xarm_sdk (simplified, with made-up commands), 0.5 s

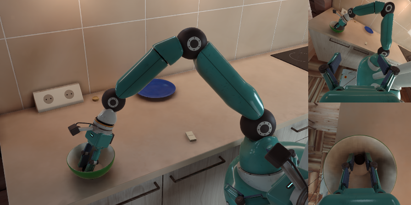R 577 -389 36, 50 9 -86, 18 -98 0, 29. L 379 59 306, -9 -93 -34, -91 -6 41, 96. Camera 726 330 688, -41 -76 -51, -88 48 0
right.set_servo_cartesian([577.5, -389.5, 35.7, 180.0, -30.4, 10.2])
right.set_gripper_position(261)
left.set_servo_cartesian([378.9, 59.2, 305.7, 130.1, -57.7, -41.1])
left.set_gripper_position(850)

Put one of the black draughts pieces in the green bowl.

right.set_servo_cartesian([577.4, -389.3, 33.7, 180.0, -30.4, 10.1])
right.set_gripper_position(369)
left.set_servo_cartesian([378.8, 59.1, 305.7, 130.1, -57.7, -41.1])
